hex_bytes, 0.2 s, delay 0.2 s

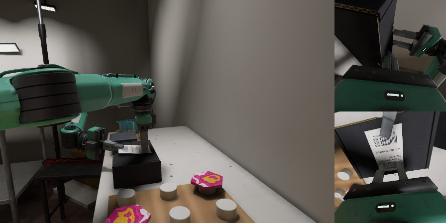R -92 253 745, 0 100 1, -22 -1 97, 36. L -179 256 734, 96 14 -26, 13 -99 -4, 0. Base. Camera 345, -1 17 99, 100 3 0

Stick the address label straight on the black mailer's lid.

800800800800800800AC7800800800800800800FFF800800800
